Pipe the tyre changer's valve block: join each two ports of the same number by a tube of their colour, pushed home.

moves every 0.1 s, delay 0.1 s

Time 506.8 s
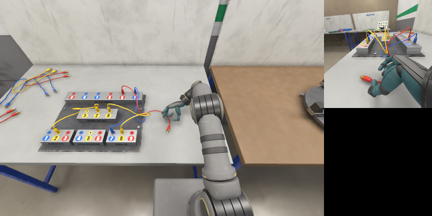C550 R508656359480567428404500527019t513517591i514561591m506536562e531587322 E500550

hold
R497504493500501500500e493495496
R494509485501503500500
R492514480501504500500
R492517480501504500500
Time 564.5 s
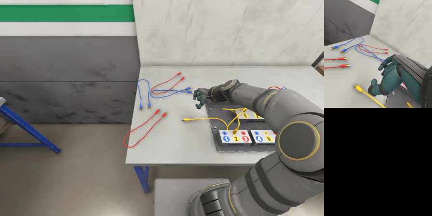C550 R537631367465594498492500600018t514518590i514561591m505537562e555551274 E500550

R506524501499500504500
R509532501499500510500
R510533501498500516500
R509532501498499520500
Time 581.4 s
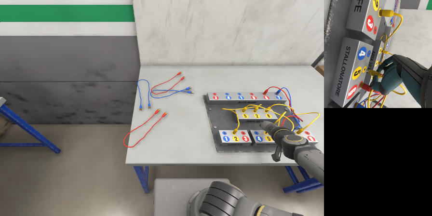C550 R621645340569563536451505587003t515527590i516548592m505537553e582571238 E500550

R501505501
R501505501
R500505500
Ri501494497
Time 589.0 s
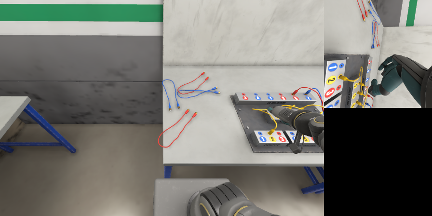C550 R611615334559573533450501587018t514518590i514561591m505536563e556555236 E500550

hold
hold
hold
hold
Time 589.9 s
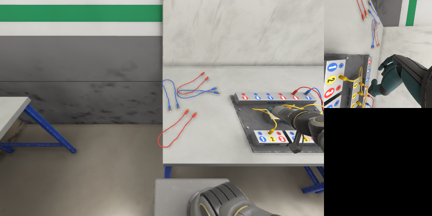C550 R611615334559574533451500587018t514518590i514561591m505536563e554555236 E500550

R497491526511510508500
R496489533514513511500
R495487539517517514500
R493487543519520518500
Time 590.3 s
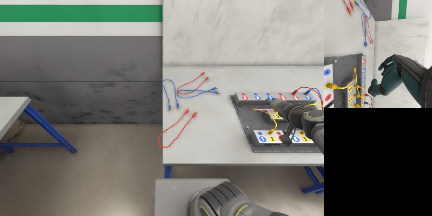C550 R610612342556575536461486591018t514518590i514561591m505536563e557555238 E500550

R491487546521524521500
R489490546521527525500
R487494544521531528500e520502526
R484500541519534531500e520502530
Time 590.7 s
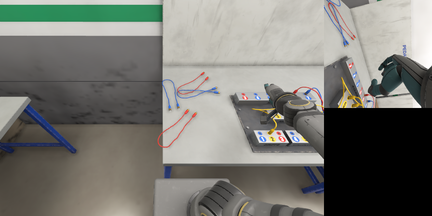C550 R607608356548579539491461591018t514518590i514561591m505536563e562555243 E500550

R480507536517537533500e520503533
R475515529515539534500e517503537
R470522522512541534500e514503540
R466527515509542533500e510503543
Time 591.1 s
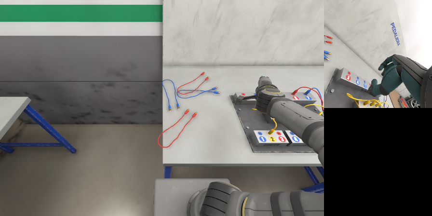C550 R600611367534586538541450576018t514518590i514561591m505536563e568556253 E500550

R463528511507542532500e506504546
R460527509507541531500
R458525510507540529500
R457522511508539527500e494506549
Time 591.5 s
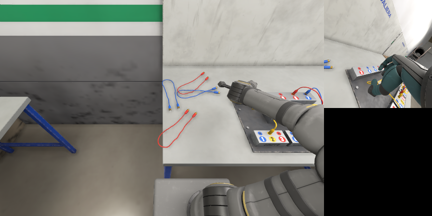C550 R587620371517592535587469539018t514518590i514561591m505536563e571557270 E500550

R455520511507538524500e489507549
R453518509507537521500e484507548
R450517506505535517500e480507545
R449515502504534514500e477507542
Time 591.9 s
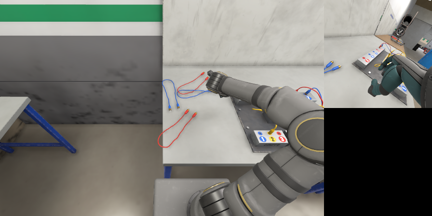C550 R575626374509593537599489504018t514518590i514561591m505536563e569559281 E500550

R449513498503532510500e474507539
R449511494502530507500e472507534
R451508492502527504500e471507530
R454506490501524502500e471506525
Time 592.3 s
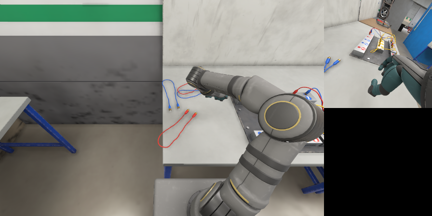C550 R558630373512592537594501467018t514518590i514561591m505536563e559562296 E500550

R458503489501521501500e472505521
R462502488501518500500e474505517
R467500489501516499500e477504514
R472500490500513498500e480504511
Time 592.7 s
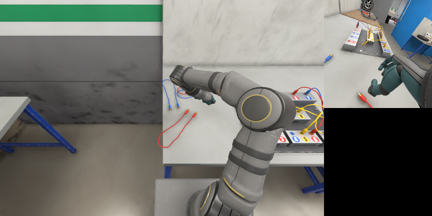C550 R545631369520592534585501448018t514518590i514561591m505536563e551563302 E500550

R478499492500510498500e484503509
R485499494500507499500e488502506
R491499496
hold
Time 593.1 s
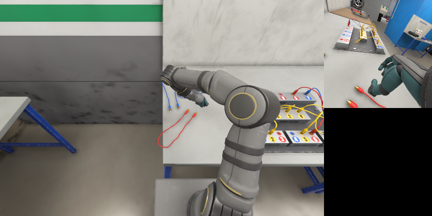C550 R540631367524591533580500440018t514518590i514561591m505536563e547564304 E500550

hold
hold
hold
R499513497501500499500
R497525495504500497500
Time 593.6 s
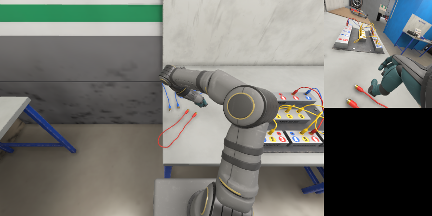C550 R539631367524591533580500439018t514518590i514561591m505536563e547564304 E500550

R496533493509500493500
R495534492514500489500
R495531492518500487500
R496530493519500485500
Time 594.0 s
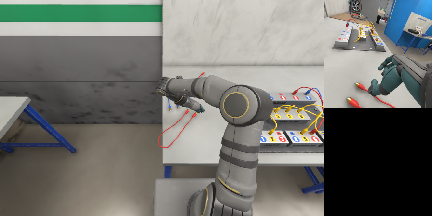C550 R538641365533584543579500439018t514518590i514561591m505536563e544566307 E500550

R497532495519500486500
R499534498517500487500
R502534502512500491500
R504531505
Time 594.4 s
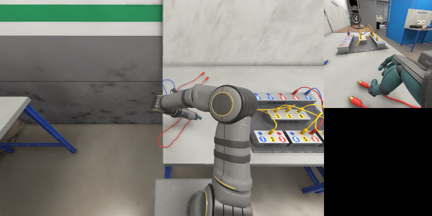C550 R538650364543571556579500439018t514518590i514561591m505536563e541569310 E500550

R504522505
hold
hold
hold
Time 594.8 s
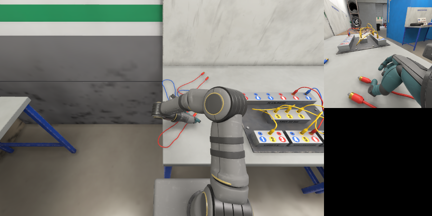C550 R539656366546567559579499439018t514518590i514561591m505536563e539574315 E500550

hold
R506504507500502500500
R511509514501504500500
R515514519501505500500
R515518519501506501500
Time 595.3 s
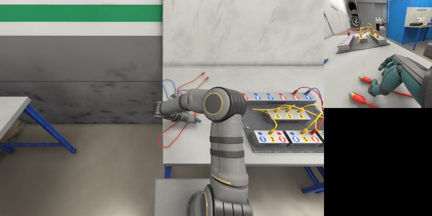C550 R540657367546567558578500438018t514518590i514561591m505536563e539576316 E500550

R511518514
R507518509
hold
R501507501
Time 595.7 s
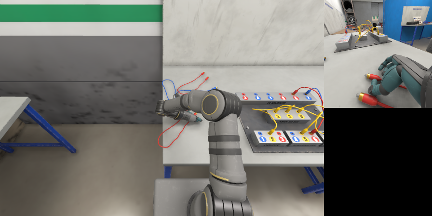C550 R543663372549567556575501434018t514518590i514561591m505536563e539581319 E500550

hold
Rt500503500i500498500
Rt500505500i500496500
hold
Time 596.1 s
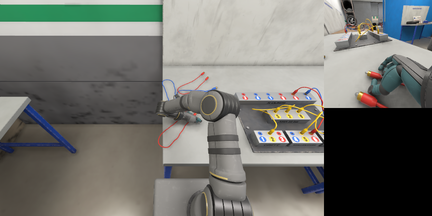C550 R544664372549567556575501434018t514518590i514561591m505536563e539582320 E500550

Ri500496501
Rt500502500i500496501
Ri500496501
Rt500502500i500495500
